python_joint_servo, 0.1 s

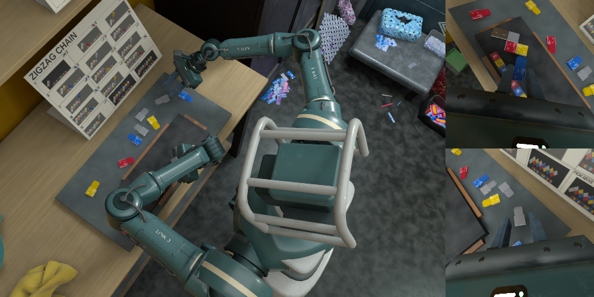R joints 79 57 -96 86 -55 36 -56, 568 -219 68, 38 65 -66, 87 -50 1, 35. L joints 86 1 -107 107 -120 115 152, 392 40 73, 50 51 -70, 72 -70 1, 25. Torso joints 354. Base. Camera 92 279 1229, 16 -34 -93, -83 -56 6
right.servo_j([1.371, 1.002, -1.683, 1.502, -0.960, 0.622, -0.974])
right.gripper.move(0.035)
left.servo_j([1.502, 0.015, -1.874, 1.868, -2.089, 2.013, 2.656])
left.gripper.move(0.025)
torso.move(0.354)
base.move(0.000, 0.000, 0.000)

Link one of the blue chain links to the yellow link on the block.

right.servo_j([1.366, 1.000, -1.682, 1.499, -0.958, 0.620, -0.979])
left.servo_j([1.523, 0.027, -1.937, 1.860, -2.078, 1.921, 2.661])
left.gripper.move(0.023)
torso.move(0.356)
